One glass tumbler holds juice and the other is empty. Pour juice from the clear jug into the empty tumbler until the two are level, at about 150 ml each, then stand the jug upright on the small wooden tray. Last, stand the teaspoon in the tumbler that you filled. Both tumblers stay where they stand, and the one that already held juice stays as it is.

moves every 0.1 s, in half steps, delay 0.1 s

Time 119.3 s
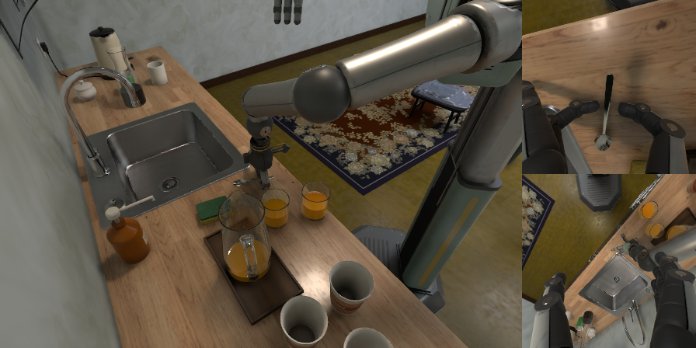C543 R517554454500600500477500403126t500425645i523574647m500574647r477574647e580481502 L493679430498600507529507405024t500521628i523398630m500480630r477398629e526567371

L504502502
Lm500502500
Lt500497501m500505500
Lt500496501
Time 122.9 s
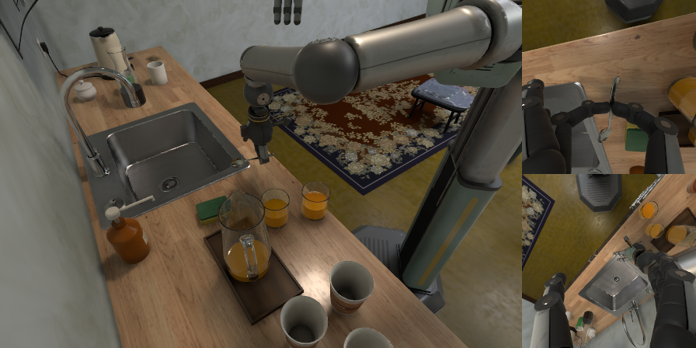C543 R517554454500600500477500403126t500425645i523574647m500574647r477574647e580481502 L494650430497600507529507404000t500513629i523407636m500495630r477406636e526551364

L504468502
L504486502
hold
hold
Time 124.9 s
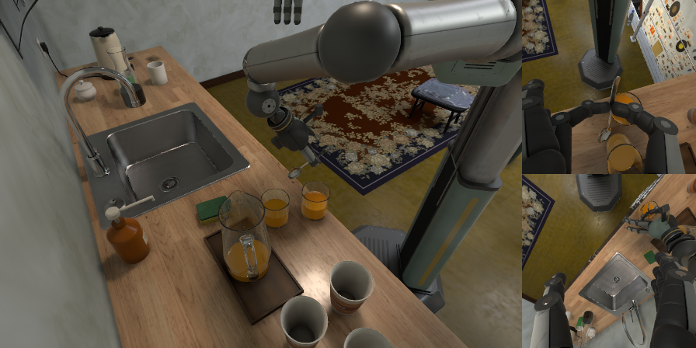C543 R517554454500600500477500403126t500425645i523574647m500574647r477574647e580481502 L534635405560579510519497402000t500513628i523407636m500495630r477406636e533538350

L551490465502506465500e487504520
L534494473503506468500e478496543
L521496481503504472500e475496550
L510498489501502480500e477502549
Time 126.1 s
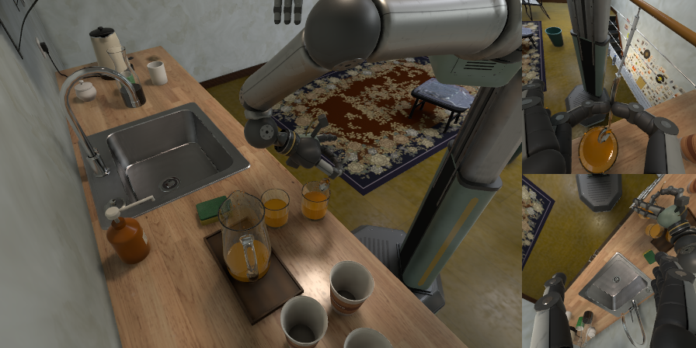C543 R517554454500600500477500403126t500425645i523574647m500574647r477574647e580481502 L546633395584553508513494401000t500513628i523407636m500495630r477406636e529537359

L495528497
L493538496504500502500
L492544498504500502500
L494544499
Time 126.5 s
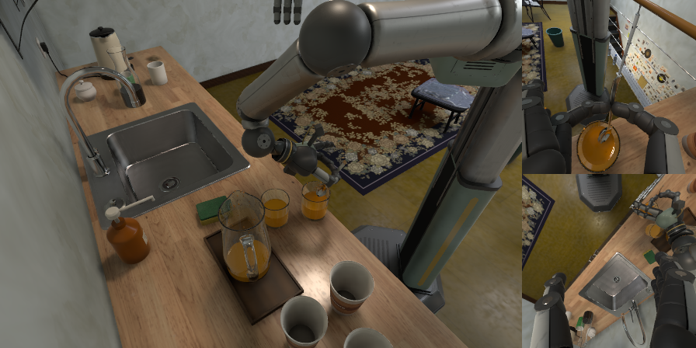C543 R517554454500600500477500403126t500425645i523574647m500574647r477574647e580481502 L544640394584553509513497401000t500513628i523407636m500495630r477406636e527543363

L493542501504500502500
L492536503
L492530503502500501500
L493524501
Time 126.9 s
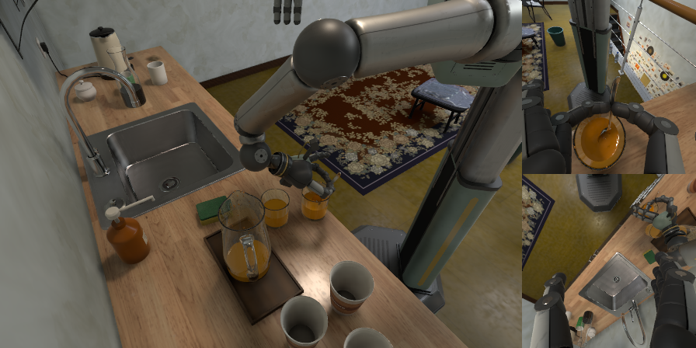C543 R517554454500600500477500403126t500425645i523574647m500574647r477574647e580481502 L542649394584553510513499401000t500513628i523407636m500495630r477406636e525549367

L494518499502500501500
L497512501
L501506503t500497498m500502500
L501502503t500499499m500501500
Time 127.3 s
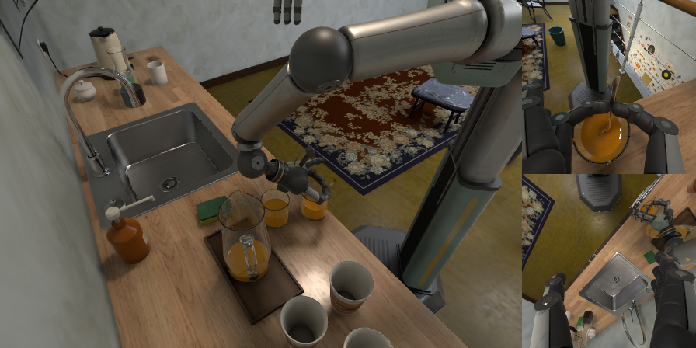C543 R517554454500600500477500403126t500425645i523574647m500574647r477574647e580481502 L540653394584553511513500401000t500513628i523407636m500495630r477406636e524552370

Lt500501500m500499500
L504498502
Lt500501500
Lt500502500m500499500
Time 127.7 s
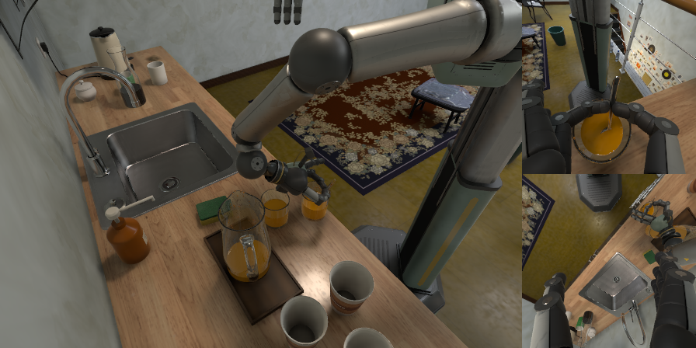C543 R517554454500600500477500403126t500425645i523574647m500574647r477574647e580481502 L540653394584553511513500401002t500513628i523407636m500494630r477406636e524552370

Lt500504500m500497500
Lt500508500i500497498m500491500r500497498
Lt500510501i500494495m500488500r500494496
Lt500510500i500493495m500486500r500493495
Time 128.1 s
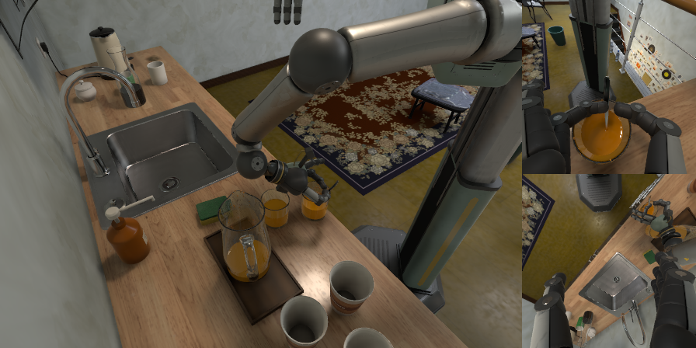C543 R517554454500600500477500403126t500425645i523574647m500574647r477574647e580481502 L540653394584553511513500401008t500517628i523406636m500491630r477406636e524552370

Lt500506500i500494495r500495495
Lt500503500i500496497r500497497
Lt500500501m500498500r500497497
Li500497497
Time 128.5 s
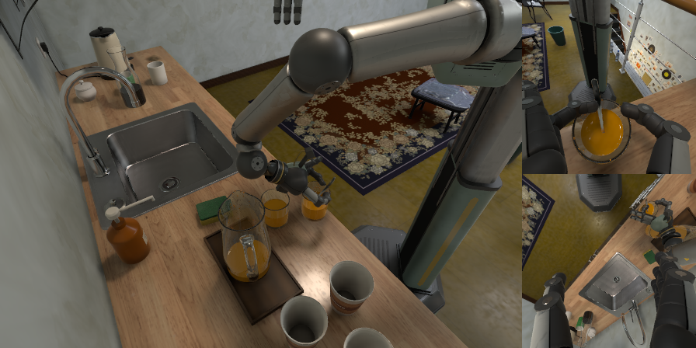C543 R517554454500600500477500403126t500425645i523574647m500574647r477574647e580481502 L540653394584553511513500401030t500525628i523400631m500478630r477401632e524552370

Li500498498r500496496
Lr500496496
Li500498498
hold
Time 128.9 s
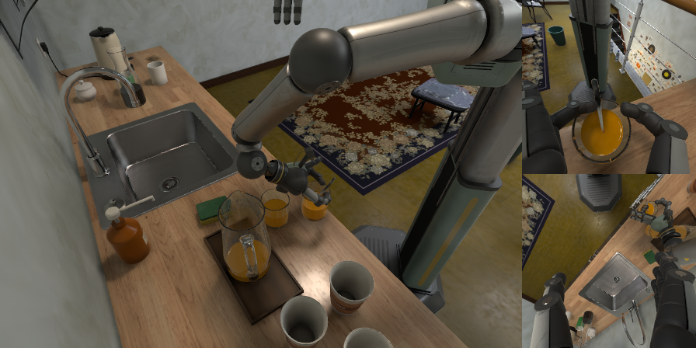C543 R517554454500600500477500403126t500425645i523574647m500574647r477574647e580481502 L540653394584553511513500401030t500525629i523399631m500477630r477401632e524552370

hold
L504492502
L504486502
L504474502
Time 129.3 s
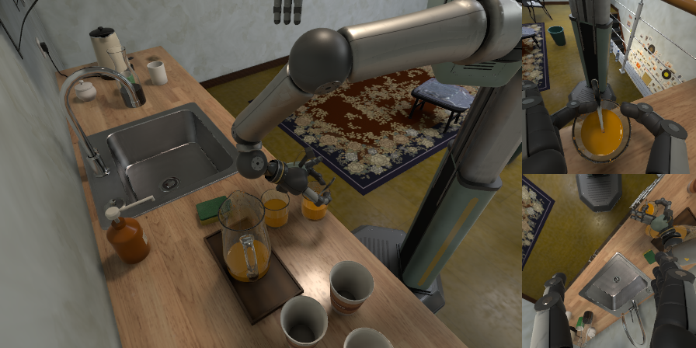C543 R517554454500600500477500403126t500425645i523574647m500574647r477574647e580481502 L540653394584553511513500401030t500525629i523399631m500477630r477401632e524552370

L504462502
L504450502
L504442500
L506432501e505448494
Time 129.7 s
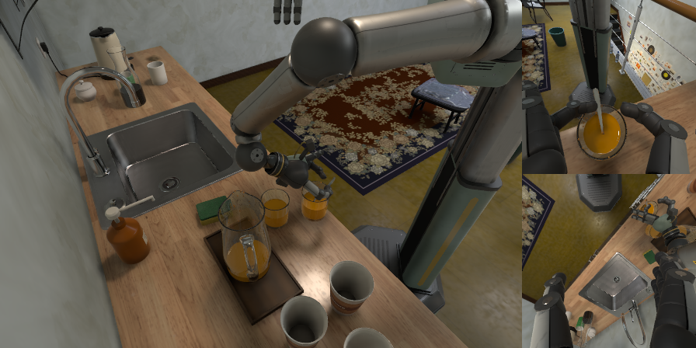C543 R517554454500600500477500403126t500425645i523574647m500574647r477574647e580481502 L540646394584553511513500401030t500525629i523399631m500477630r477401632e525546367

L505426503
L504426502
L504434502
L505450503
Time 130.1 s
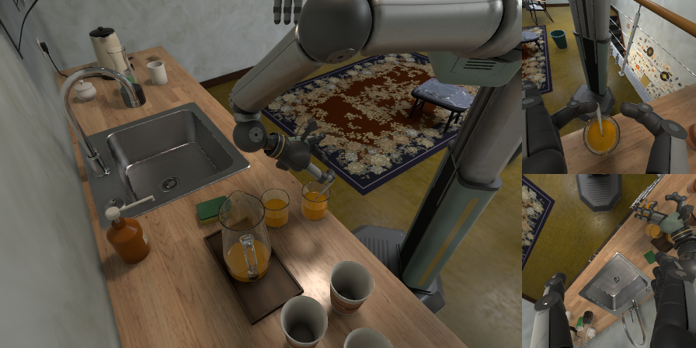C543 R517554454500600500477500403126t500425645i523574647m500574647r477574647e580481502 L540631394584553511513500401030t500525629i523399631m500477630r477401632e527535363

L505468503
L504484502
hold
hold
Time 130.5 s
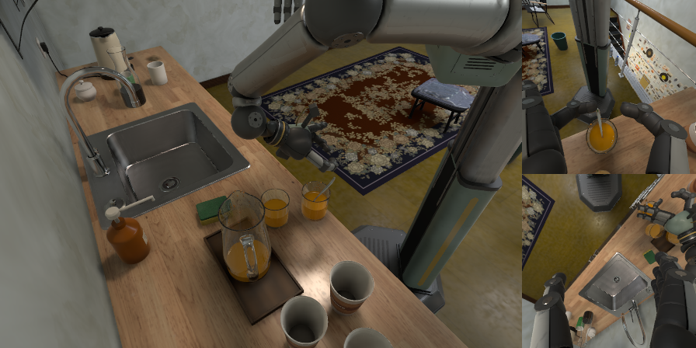C543 R517554454500600500477500403126t500425645i523574647m500574647r477574647e580481502 L540623394584553511513500401030t500525629i523399631m500477630r477401632e529530362

hold
hold
hold
hold
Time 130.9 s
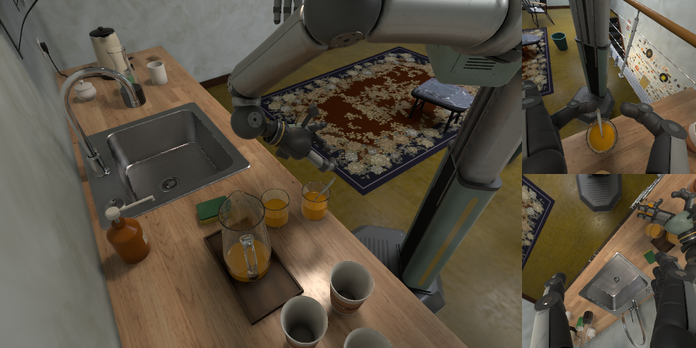C543 R517554454500600500477500403126t500425645i523574647m500574647r477574647e580481502 L540623394584553511513500401030t500525629i523399631m500477630r477401632e529530362

hold
hold
hold
hold
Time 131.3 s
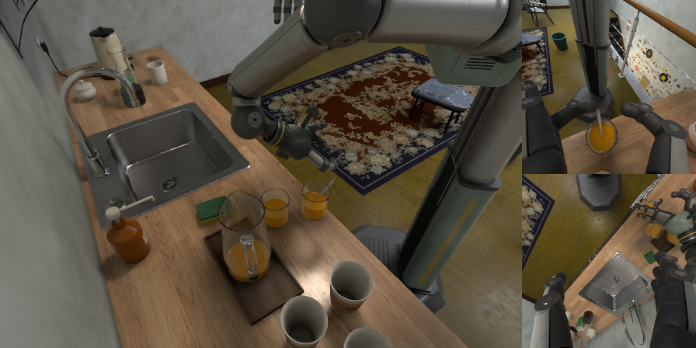C543 R517554454500600500477500403126t500425645i523574647m500574647r477574647e580481502 L540623394584553511513500401030t500525629i523399631m500477630r477401632e529530362

hold
hold
hold
hold
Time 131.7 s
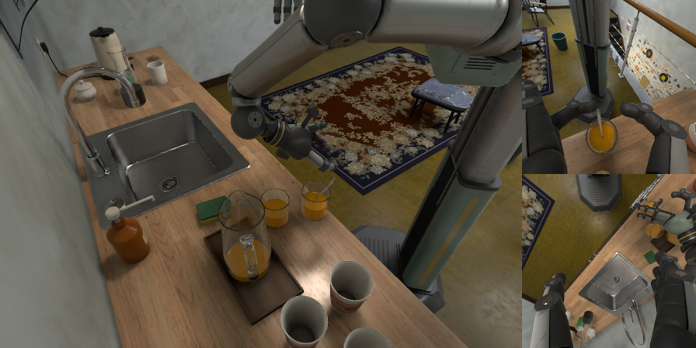C543 R517554454500600500477500403126t500425645i523574647m500574647r477574647e580481502 L540623394584553511513500401030t500525629i523399631m500477630r477401632e529530362

hold
hold
hold
hold
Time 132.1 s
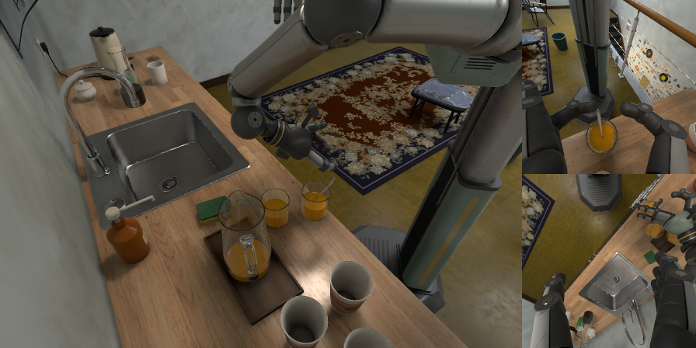C543 R517554454500600500477500403126t500425645i523574647m500574647r477574647e580481502 L540623394584553511513500401030t500525629i523399631m500477630r477401632e529530362

done
